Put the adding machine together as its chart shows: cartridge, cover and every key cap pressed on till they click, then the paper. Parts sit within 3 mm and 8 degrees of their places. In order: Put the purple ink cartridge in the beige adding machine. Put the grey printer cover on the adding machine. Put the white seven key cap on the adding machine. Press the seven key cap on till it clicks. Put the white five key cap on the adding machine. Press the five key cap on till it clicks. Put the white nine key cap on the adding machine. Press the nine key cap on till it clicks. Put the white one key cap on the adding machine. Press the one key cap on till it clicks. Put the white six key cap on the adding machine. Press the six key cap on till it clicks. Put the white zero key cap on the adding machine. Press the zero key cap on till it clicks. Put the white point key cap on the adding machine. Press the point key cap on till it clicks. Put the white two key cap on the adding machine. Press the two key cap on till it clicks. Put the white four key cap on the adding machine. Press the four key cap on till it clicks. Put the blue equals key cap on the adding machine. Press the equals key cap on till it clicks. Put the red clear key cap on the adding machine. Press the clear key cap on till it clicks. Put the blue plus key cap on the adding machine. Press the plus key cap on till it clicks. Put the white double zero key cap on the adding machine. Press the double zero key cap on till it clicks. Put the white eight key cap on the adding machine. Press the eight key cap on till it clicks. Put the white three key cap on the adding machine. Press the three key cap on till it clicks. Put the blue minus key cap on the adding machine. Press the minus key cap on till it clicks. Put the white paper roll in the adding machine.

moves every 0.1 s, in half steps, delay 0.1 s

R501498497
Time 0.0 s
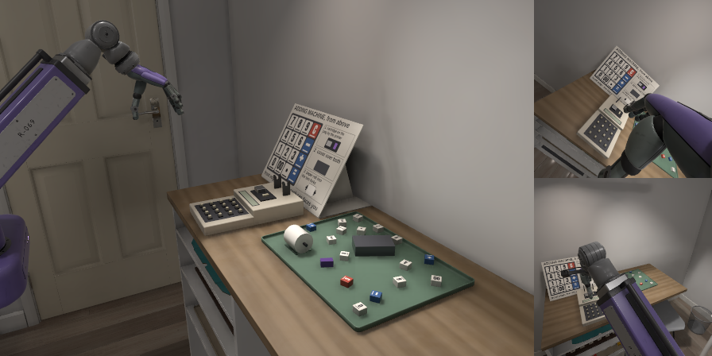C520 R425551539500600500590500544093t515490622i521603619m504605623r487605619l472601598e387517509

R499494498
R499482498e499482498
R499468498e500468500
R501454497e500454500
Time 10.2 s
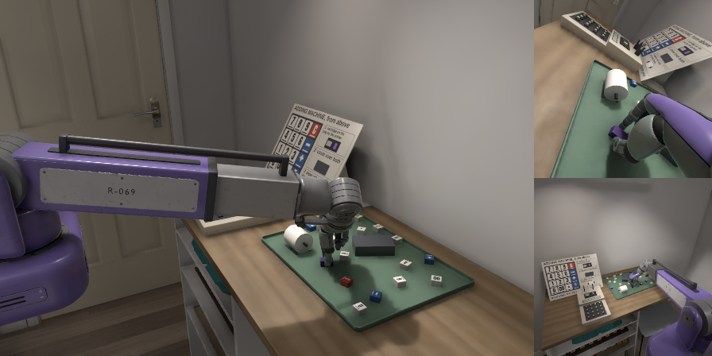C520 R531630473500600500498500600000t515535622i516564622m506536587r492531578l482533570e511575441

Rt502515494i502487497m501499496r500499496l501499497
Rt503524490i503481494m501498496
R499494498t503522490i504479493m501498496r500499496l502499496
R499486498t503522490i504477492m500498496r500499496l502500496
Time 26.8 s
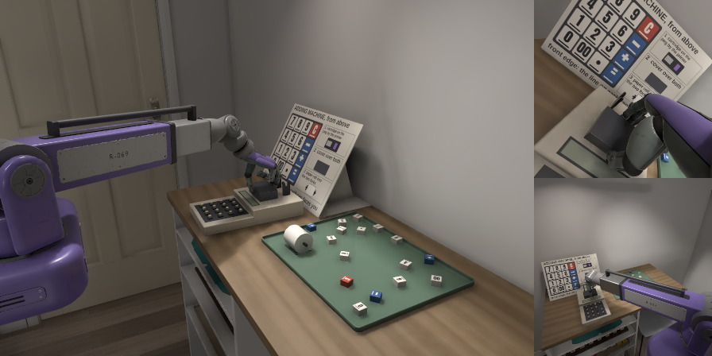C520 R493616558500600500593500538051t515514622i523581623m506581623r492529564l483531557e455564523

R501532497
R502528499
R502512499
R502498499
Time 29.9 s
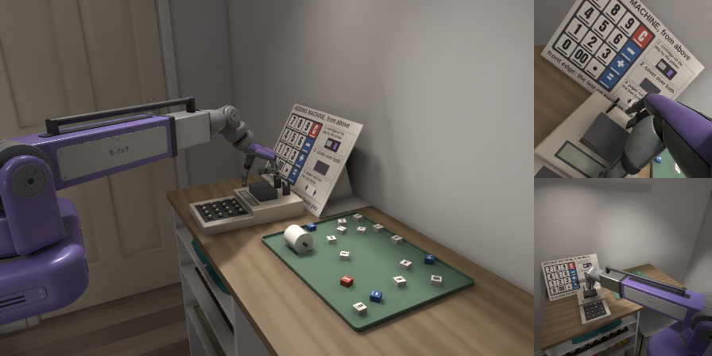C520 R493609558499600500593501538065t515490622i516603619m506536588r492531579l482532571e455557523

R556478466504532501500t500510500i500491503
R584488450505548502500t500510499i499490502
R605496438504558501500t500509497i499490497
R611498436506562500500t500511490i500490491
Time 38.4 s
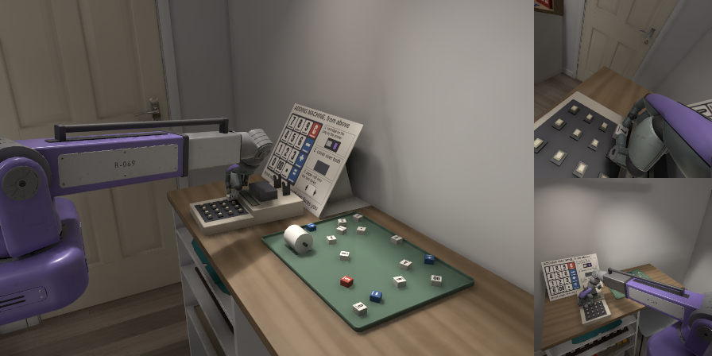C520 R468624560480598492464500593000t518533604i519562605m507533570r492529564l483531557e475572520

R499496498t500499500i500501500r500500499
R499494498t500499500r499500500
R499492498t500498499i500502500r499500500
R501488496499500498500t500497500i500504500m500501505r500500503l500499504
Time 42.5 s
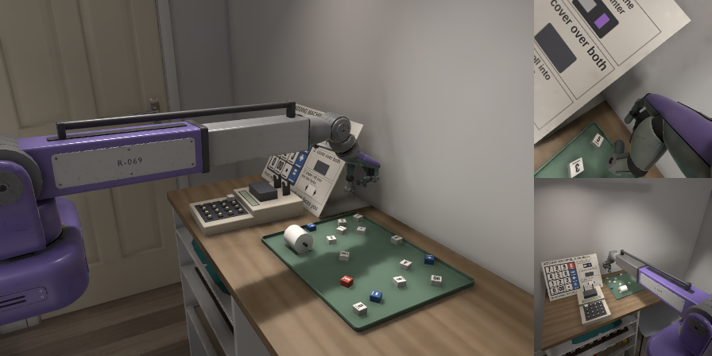C520 R562616531505600493578501563015t517524604i517572606m506536586r492532579l482533571e519566501

R497568499
R497544499
R497524499
hold
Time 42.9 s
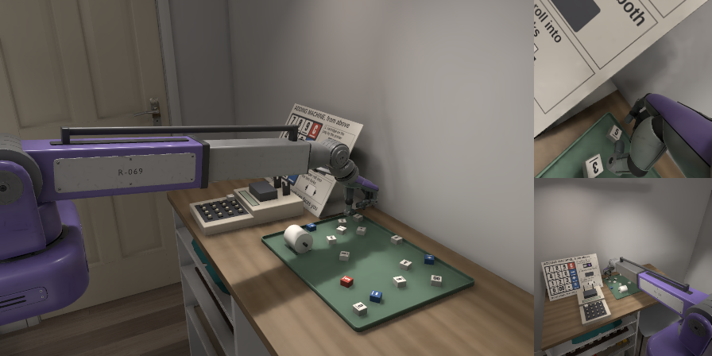C520 R562629531505600493578500563015t517524604i517572606m506536586r492532579l482533571e518575501

hold
hold
R499508498t500502500i501496500
R500516500502502499500t500504500i501495500
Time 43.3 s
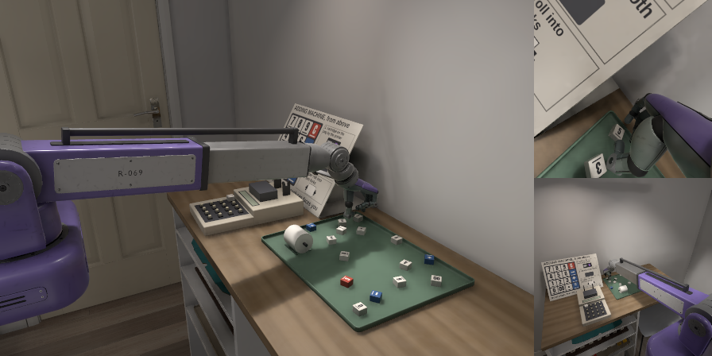C520 R562631531505600493578500563014t517524604i517571606m506536586r492532579l482533571e518576501

R500514500i500495500
Rt500503500i500495499
Rt500503500i500495499
Ri501495499
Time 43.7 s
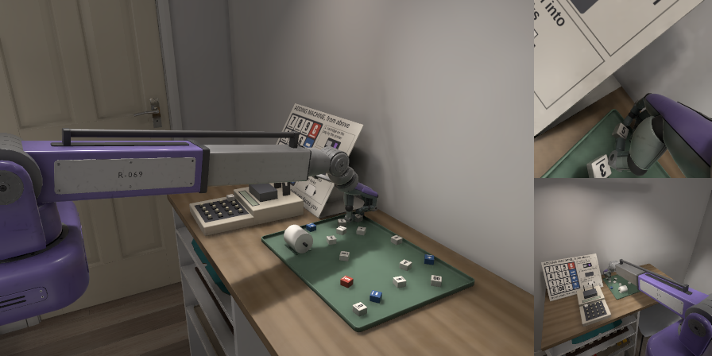C520 R562633531505600494578500562006t517529604i518564605m506536586r492532579l482533571e518578501

Rt500503500i501495499
Rt500501500i500499500
Rt500501499i500498499m500500499r500499498l500499499
Rt501503498i501497498m500498496r500499496l501499496
Ri501496498r500499496
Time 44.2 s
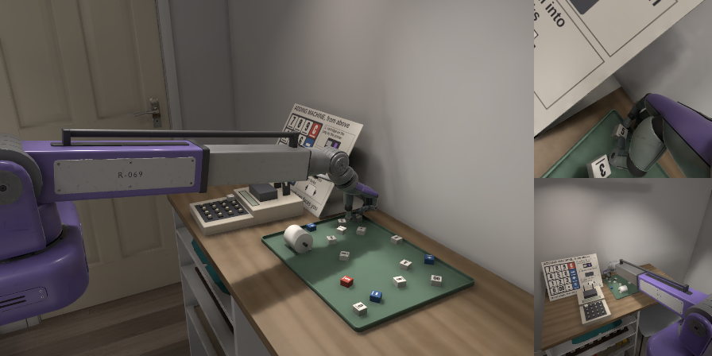C520 R562633531505600494578500562004t517530604i518562605m506536586r492531578l482532570e518578501

R499496498t500504498i501495497m500498496r500499496l502499496
R499490498m500498496r500499496l501499496
R499482498m500499496r500499496l501499496
R499472498t500503498i501495498m500499496r500499496l501500497
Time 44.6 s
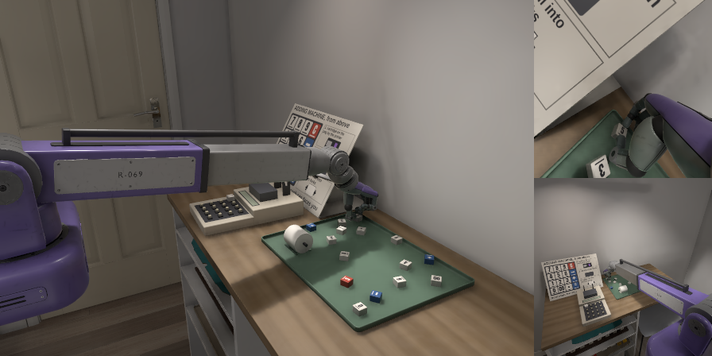C520 R562632531505600494578500562001t518532604i519561604m506533580r492530573l483531564e518577501

R497460497t500503498m500499496r500499496l501500497
R483438500m500499496r500499496l501500497
R465418504501502502500m500499496r500499496l501500497
R430410512503506503500m500499496r500499496l500500497
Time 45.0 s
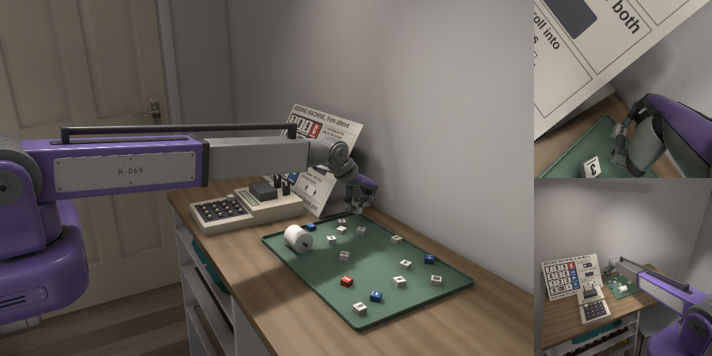C520 R559620532505600494578500562000t518532604i519562604m507532575r492528568l484531559e515567501

R400414516503510503500
R383436517505510502500m500500497r500500497
R378460519506510504500
R376482520506510504500
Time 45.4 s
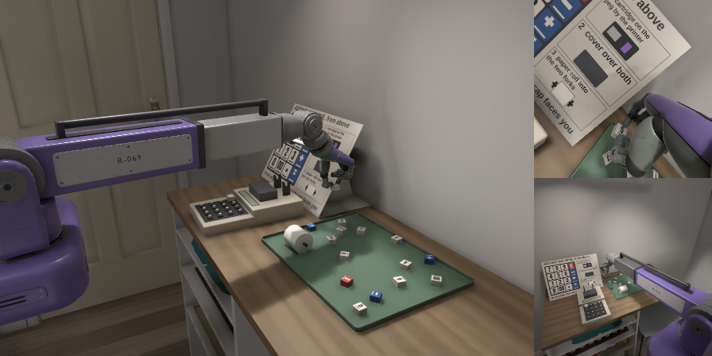C520 R539607535503600497582499557000t519532604i519562605m507532572r492528565l483531557e493555503

R376494520504510505500
R378500519505510507500m500501499r499501498
R376500522506510506500
R376500522506510504500
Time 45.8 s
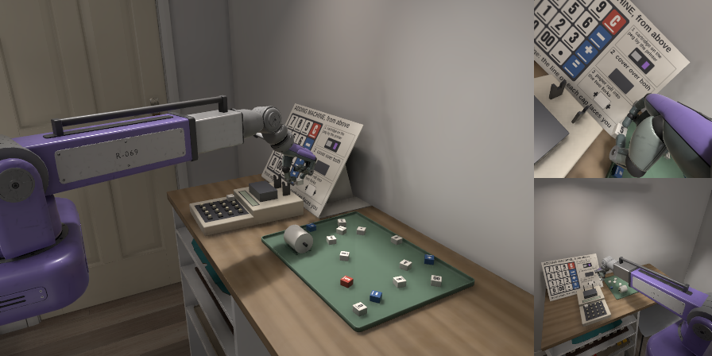C520 R514606540500600500586500551000t519532604i519562605m507532570r492528565l483531557e470555505

R376500520506510504500
R378504519506512504500
R376512520506512504500
R378536519506510504500
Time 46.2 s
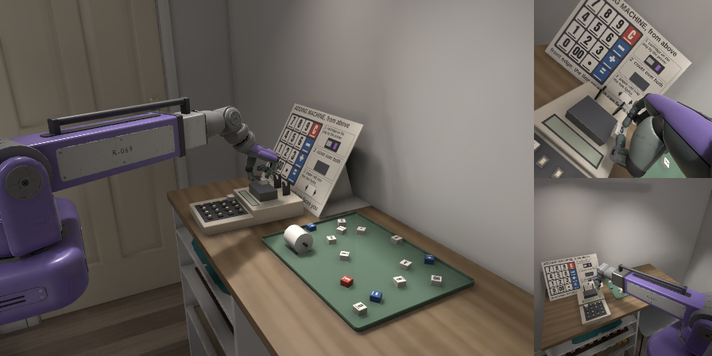C520 R488606545499600505590499543000t519532604i519562605m507533570r492529564l483531557e447556507

R384560519506508504500
R408562515506506504500
R439550508503506503500
R469528502
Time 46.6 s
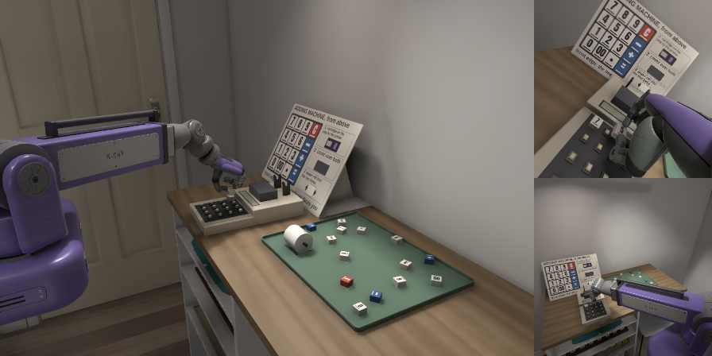C520 R466617549497600509593499538000t519532604i519562605m507533570r492529564l483531557e431565508

hold
hold
hold
R499504498497502499500
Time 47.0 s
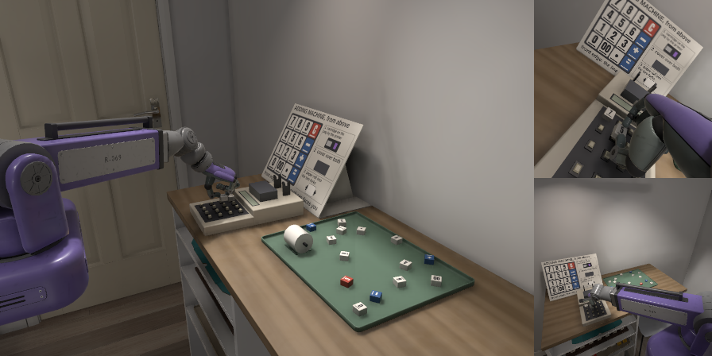C520 R464620549497600509593500537000t519532604i519562605m507533570r492529564l483531557e430566508

R499510498495504498500
R501514497495502498500
R501512497
R501508497
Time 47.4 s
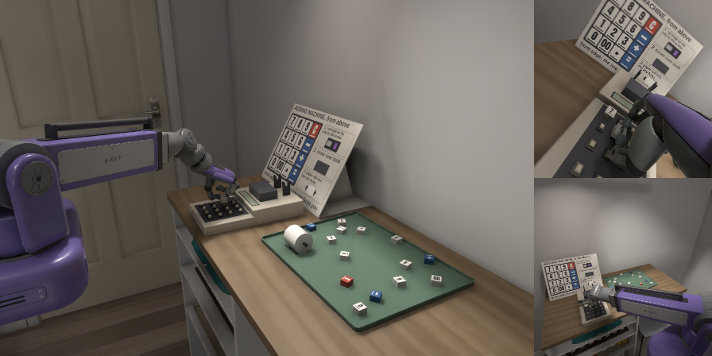C520 R464622549498600506593500536000t519532604i519562605m507533570r492529564l483531557e429568510

R499506498
R499504498
R499504498
hold
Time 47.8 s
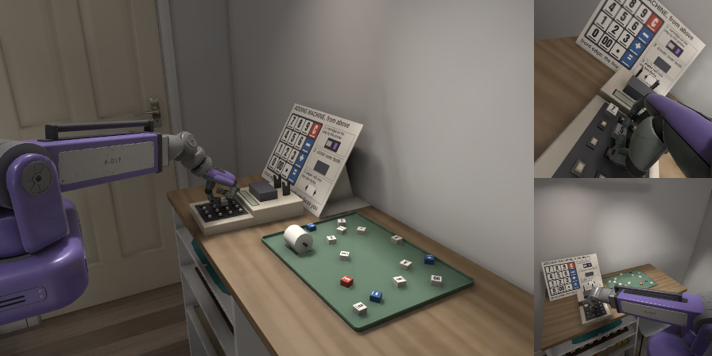C520 R464624549498600506593500536000t519533604i519562605m507533570r492529564l483531557e429570510

hold
hold
hold
Rt499502499i500496498r500500499
R499496498t500501499i500499499
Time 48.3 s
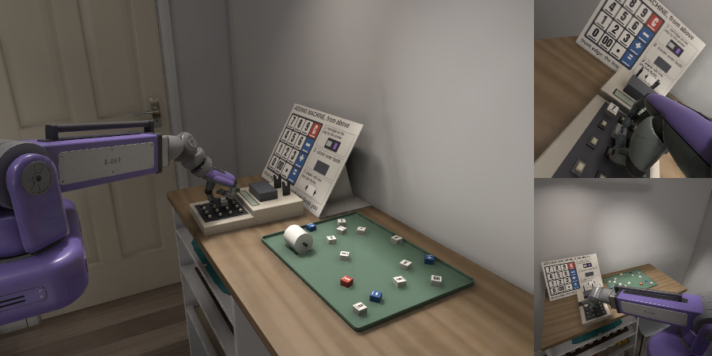C520 R464624549498600506593500536000t519533604i519562604m507533570r492529564l483531557e429570510

Rt500499500i500501500r499500500
R501494497r499500500
R501492497t500498500i500501500r500500499
R499488498t500496500i500504501m500501507r500500503l500500505
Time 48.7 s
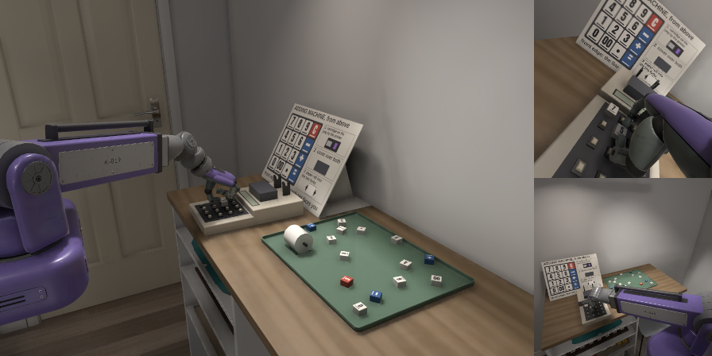C520 R464623549498600506593500536001t518532604i519562604m507533570r492528565l483531557e429569510

R490488497496500508500t499494500i499507501m500501511r500501506
R483488495493500517500t499493501i498508501m500502511l500501509
R481492494492500520500t499496500m500503508l500501505
R483498493494498519500m500502506r500501503
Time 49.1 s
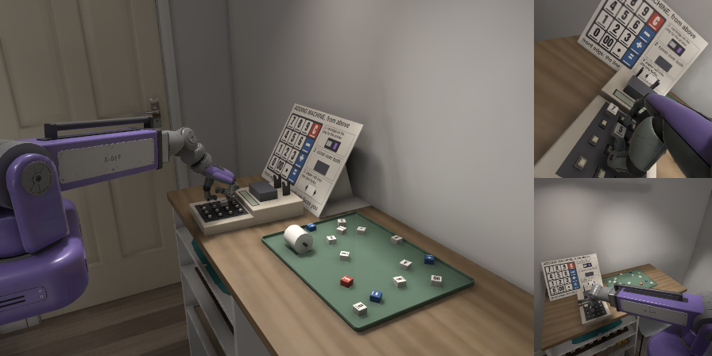C520 R461621548491600503593508535012t518525605i517570606m507534581r492529571l482531564e430565511

R488516496496498512500m500501503r500501503l500501502
R496530495m500501502r500501503l500501502
R499526496m500501502r500501503l500501502
Rr500501504l500501505
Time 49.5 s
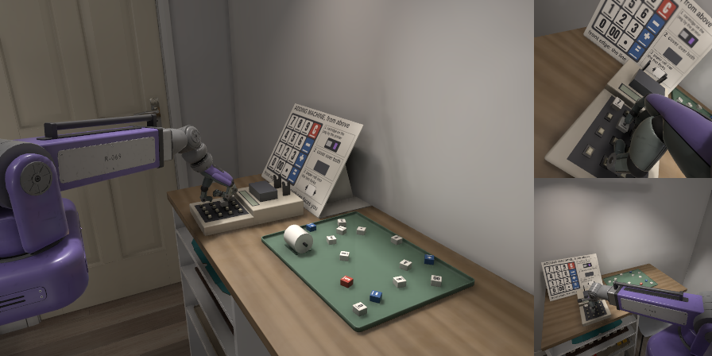C520 R459624548485599501592514536013t517524604i518569602m507536586r492531575l482532566e431567511

hold
Ri499503506
Ri499504506
R497504497i499504507
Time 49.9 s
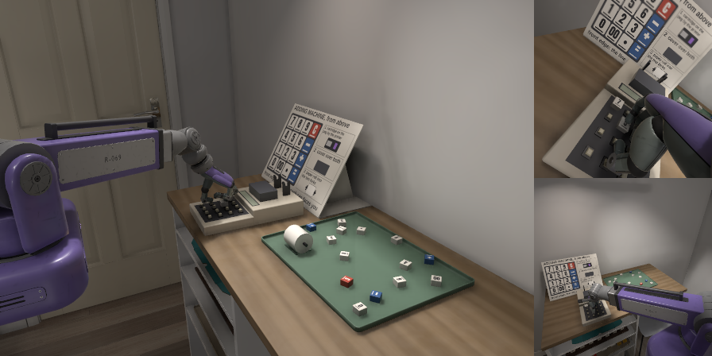C520 R459624548485599501592513536013t517524604i518569602m507536587r492531578l482533570e431567511

R497486497i498505507
R502474495499502503500i498505506
R512468492501506502500
R540474480500514500500i500499498
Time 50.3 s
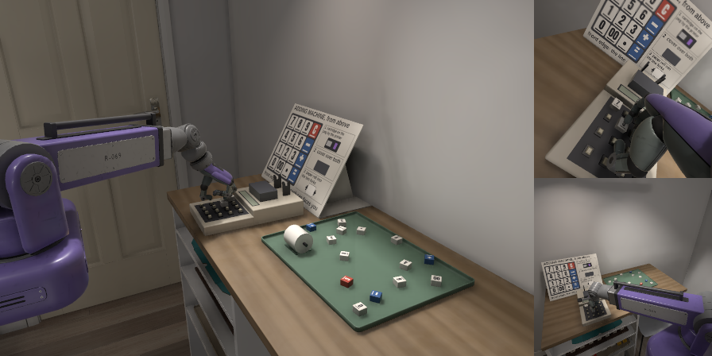C520 R459620547484599501593514535016t517524604i516574609m507536587r492531579l482533570e432563511

R575486465501524497500i501497497
R602494454501534497500i501498497
R615498447501538497500
R619500448501540496500
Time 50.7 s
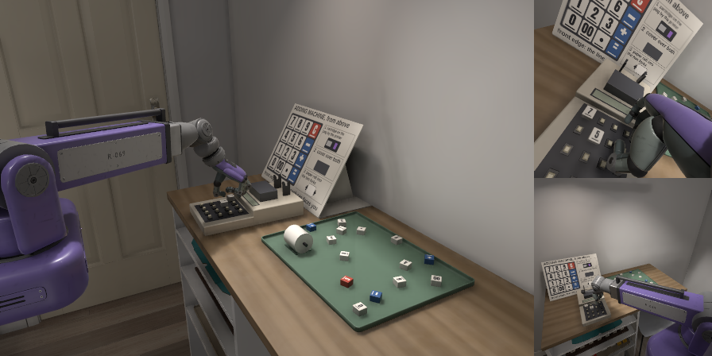C520 R476618540485599505598514517015t517524604i517572606m507536587r492531579l482533570e445562508

R623500446502542493500
R623498445502542493500
R621498445500542494500
R621500445498542494500
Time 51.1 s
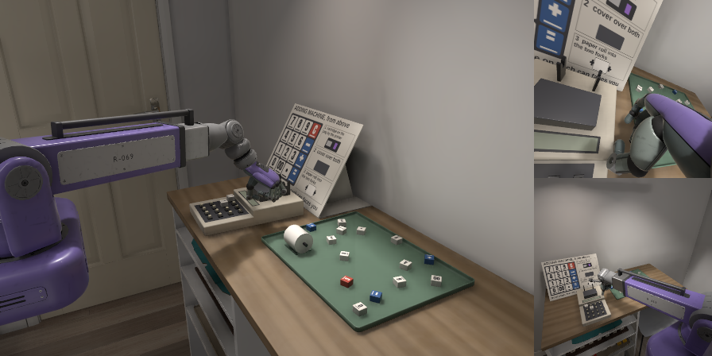C520 R501618530490599510599511488015t517524604i517572606m507536587r492531579l482533570e464563505

R621500447498540494500
R621498447499540492500
R619498448499542492500
R619500446498542494500
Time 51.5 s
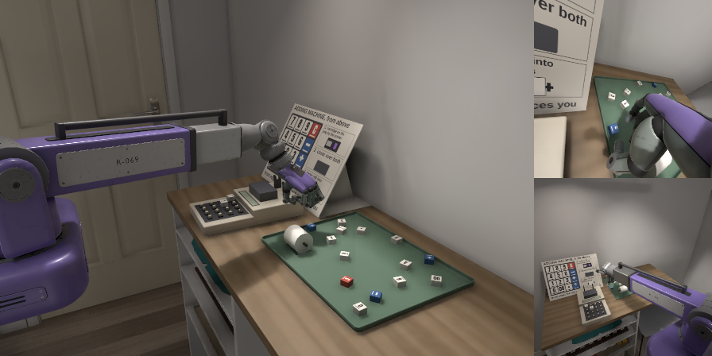C520 R530618518497599511590507457015t517524604i517572606m507536587r492531579l482533570e485564505

R619500448498540494500
R621500447498540494500
R621500447495542493500
R621514447495542493500
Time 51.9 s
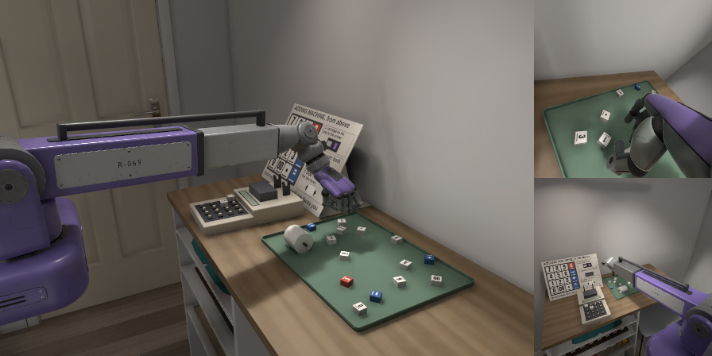C520 R552618508502599510576505435015t517524604i517572606m507536587r492531579l482533570e510565504

R618538448496540495500
R603554456498534494500
R577554467498526494500
R545538478499516496500
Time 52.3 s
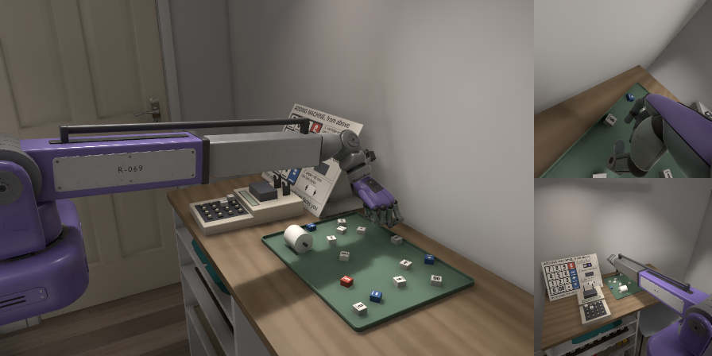C520 R575626499508599507557501418015t517524604i517572606m507536587r492531579l482533570e532574504

R518518490
hold
hold
hold
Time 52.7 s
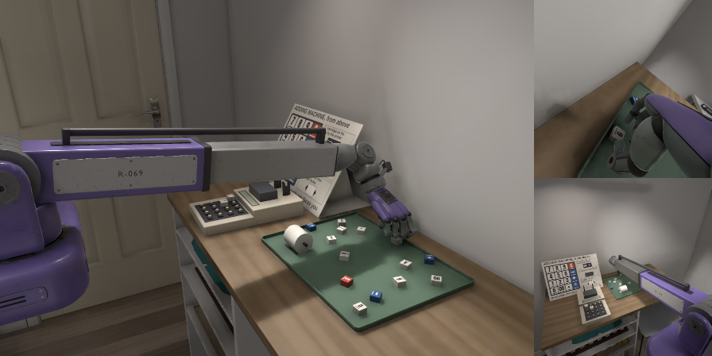C520 R579630497509599506553500415015t517524604i517572606m507536587r492531579l482533570e535577504

hold
hold
hold
R498498501
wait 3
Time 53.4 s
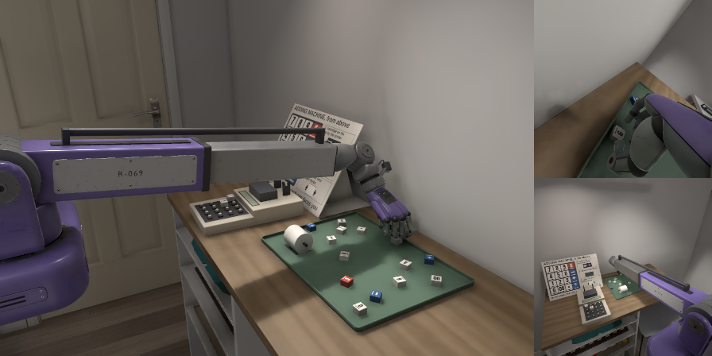C520 R579630497509599506553500415015t517524604i517572606m507536587r492531579l482533570e535577504

R499508498t500503500i500496500
R502516499t500504500i500495500
R502514499t500504500i500495500
Rt500503500i501495499
Ri501495499
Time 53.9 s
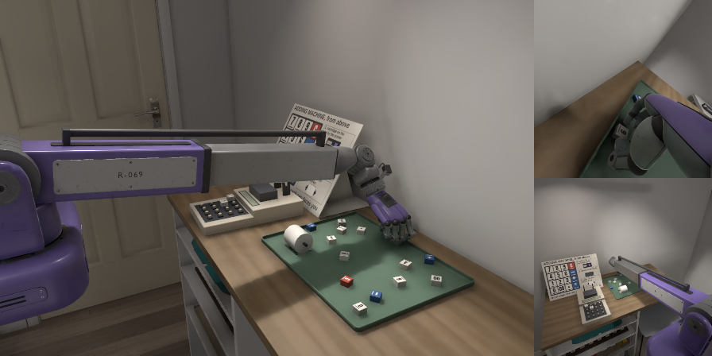C520 R579633498509599506553500415009t517528604i518567606m507536587r492531579l482533570e535579504

Rt500502500i501495499
Rt500503500i500495499
Rt500502500i500498500
Rt500501499i500498499m500499499r500500498l501500500
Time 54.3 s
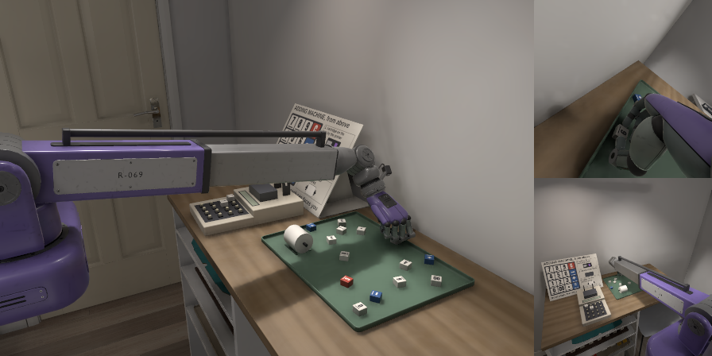C520 R579633498509599506553500415004t517530605i518562605m507536587r492532578l482533570e535579504

Rt501503498i501496498m500498496r500499496l501499497
Rl501499496
R499496498t500504498i501495498m500498496r500499496l501499496
R499490498m500498496r500499496l501499496
R496482499m500498496r500499496l501499496
